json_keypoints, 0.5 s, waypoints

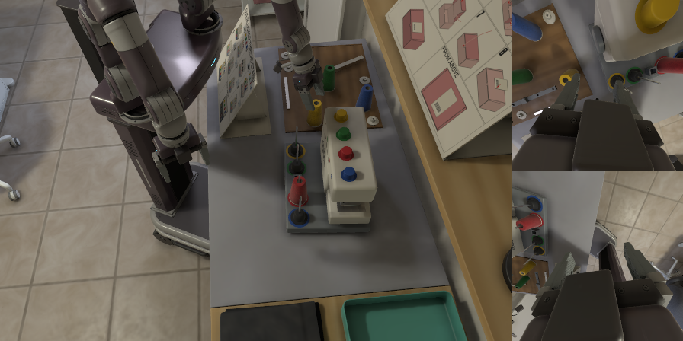R 274 -328 377, 0 0 -100, -64 -76 -1, 94. L 465 137 224, 33 -4 -94, -13 -99 0, 63. Base. Camera 696 -777 1226, -25 49 -83, 92 39 -5
{"right": {"points": [273.9, -328.6, 497.2, 311.1, -284.5, 377.6, 237.6, -371.6, 376.9]}, "left": {"points": [424.4, 141.7, 336.7, 459.3, 95.4, 223.7, 469.8, 177.8, 223.7]}, "base": [0.0, 0.0, 0.000]}

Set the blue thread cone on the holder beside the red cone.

{"right": {"points": [275.0, -328.1, 497.1, 312.1, -284.1, 377.4, 238.6, -371.2, 376.9]}, "left": {"points": [511.4, 301.3, 289.9, 564.7, 272.9, 178.2, 544.7, 353.5, 179.1]}}
